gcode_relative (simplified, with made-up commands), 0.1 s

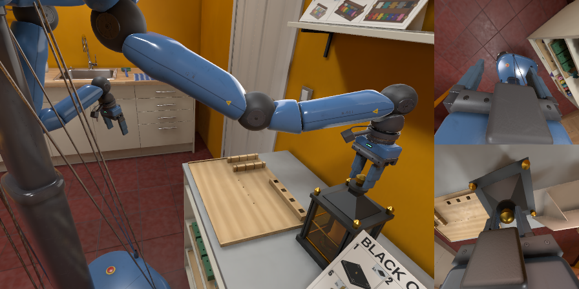R 408 -762 298, 0 0 -100, -62 -79 0, 38. L 303 239 157, 21 2 -98, 10 -99 0, 94. Base. Camera -267 -736 671, 72 50 -48, 59 -80 6

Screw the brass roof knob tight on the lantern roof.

T1 G91 G1 X0.0 Y0.0 Z0.0 A0.0 B0.0 C0.0 S0.0
